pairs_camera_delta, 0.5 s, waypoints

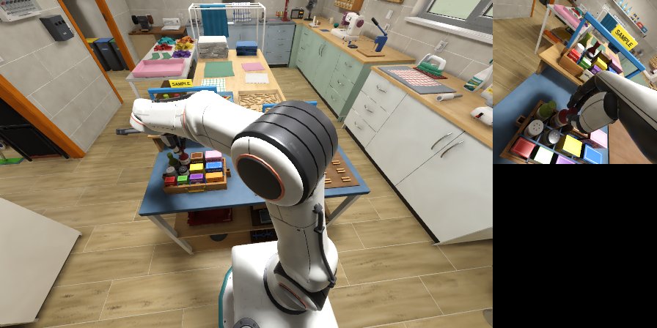R -298 -69 733, 0 63 78, -11 -77 62, 13, tips 21 48 176, 34 81 178, 9 84 178, -15 61 79, -31 60 72. Base. Camera 686, 0 -65 -76

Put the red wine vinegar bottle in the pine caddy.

position x=+0 y=+18 z=+22 rotation rx=-0.3 ry=-0.5 rz=-0.2 grip=-13 thumb thumb_x=+1 thumb_y=+20 thumb_z=-7 index index_x=-2 index_y=-10 index_z=-3 middle middle_x=-1 middle_y=-11 middle_z=-5 ring ring_x=+0 ring_y=+0 ring_z=+0 little little_x=+1 little_y=-1 little_z=+1 | base forward=+0 left=+0 turn_left=+0.0
